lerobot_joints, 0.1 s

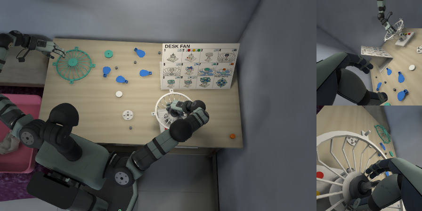R joints 132 29 -15 88 -43 -46 -83, 483 -297 138, 0 3 -100, 14 99 3, 57, tips 12 5 104, 20 74 105, 5 74 105, -9 34 55. L joints 134 76 65 87 61 -56 -123, 463 332 313, 14 -37 -92, -33 86 -39, 52, tips 12 -7 104, 20 -72 105, 5 -72 105, -8 -34 55. Torso joints 701. Base. Camera -70 -347 1580, 36 9 -93, 37 -93 5
{"right_j1.pos": 132.3, "right_j2.pos": 28.7, "right_j3.pos": -15.2, "right_j4.pos": 88.5, "right_j5.pos": -42.8, "right_j6.pos": -45.8, "right_j7.pos": -82.8, "right_grip.pos": 70, "right_thumb_x.pos": 12.5, "right_thumb_y.pos": 4.5, "right_thumb_z.pos": 104.4, "right_index_x.pos": 20.2, "right_index_y.pos": 74.0, "right_index_z.pos": 104.9, "right_middle_x.pos": 5.1, "right_middle_y.pos": 73.6, "right_middle_z.pos": 105.2, "right_ring_x.pos": -8.6, "right_ring_y.pos": 33.7, "right_ring_z.pos": 55.4, "left_j1.pos": 133.7, "left_j2.pos": 76.0, "left_j3.pos": 65.4, "left_j4.pos": 87.1, "left_j5.pos": 60.7, "left_j6.pos": -55.8, "left_j7.pos": -122.6, "left_grip.pos": 65, "left_thumb_x.pos": 12.2, "left_thumb_y.pos": -7.0, "left_thumb_z.pos": 104.0, "left_index_x.pos": 19.7, "left_index_y.pos": -71.7, "left_index_z.pos": 105.2, "left_middle_x.pos": 5.2, "left_middle_y.pos": -71.8, "left_middle_z.pos": 104.9, "left_ring_x.pos": -8.4, "left_ring_y.pos": -34.0, "left_ring_z.pos": 55.0, "t1.pos": 700.8, "forward.pos": 0.0, "left.pos": 0.0, "turn_left.pos": 0.0}

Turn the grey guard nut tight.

{"right_j1.pos": 132.2, "right_j2.pos": 28.6, "right_j3.pos": -15.1, "right_j4.pos": 88.5, "right_j5.pos": -42.7, "right_j6.pos": -45.5, "right_j7.pos": -82.7, "right_grip.pos": 70, "right_thumb_x.pos": 12.5, "right_thumb_y.pos": 4.6, "right_thumb_z.pos": 104.4, "right_index_x.pos": 20.2, "right_index_y.pos": 74.0, "right_index_z.pos": 104.9, "right_middle_x.pos": 4.9, "right_middle_y.pos": 74.2, "right_middle_z.pos": 105.1, "right_ring_x.pos": -8.6, "right_ring_y.pos": 33.9, "right_ring_z.pos": 55.0, "left_j1.pos": 133.7, "left_j2.pos": 76.0, "left_j3.pos": 65.4, "left_j4.pos": 87.1, "left_j5.pos": 60.6, "left_j6.pos": -55.8, "left_j7.pos": -122.6, "left_grip.pos": 65, "left_thumb_x.pos": 12.3, "left_thumb_y.pos": -7.2, "left_thumb_z.pos": 104.0, "left_index_x.pos": 19.6, "left_index_y.pos": -71.0, "left_index_z.pos": 105.2, "left_middle_x.pos": 5.2, "left_middle_y.pos": -71.4, "left_middle_z.pos": 104.9, "left_ring_x.pos": -8.4, "left_ring_y.pos": -34.1, "left_ring_z.pos": 54.5, "t1.pos": 700.8, "forward.pos": 0.1, "left.pos": -0.1, "turn_left.pos": 0.0}
